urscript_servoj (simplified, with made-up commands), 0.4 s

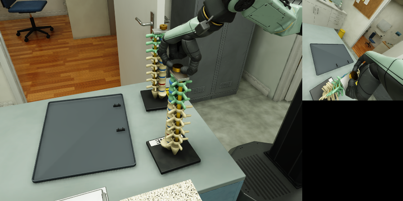R joints -17 34 82 -37 -105 67, 708 69 340, -1 1 -100, 45 -89 -1, 14, tips 22 33 128, 24 78 130, 8 55 75, -13 51 68. Torso joints 841. Base. Camera 974 610 686, -26 -75 -60, -95 32 0
servoj([-0.2925, 0.5864, 1.4321, -0.6475, -1.8306, 1.1631])
rq_move(225)
set_thumb([0.022, 0.033, 0.128])
set_index([0.024, 0.078, 0.130])
set_middle([0.008, 0.055, 0.075])
set_ring([-0.013, 0.051, 0.068])
set_torso([0.841])
set_base([0.000, 0.000, 0.0000])

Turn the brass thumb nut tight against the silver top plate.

servoj([-0.1992, 0.4473, 1.6693, -0.3704, -1.5803, 0.5480])
rq_move(212)
set_thumb([0.022, 0.030, 0.128])
set_index([0.024, 0.082, 0.130])
set_middle([0.008, 0.054, 0.076])
set_base([0.000, 0.000, -0.0001])
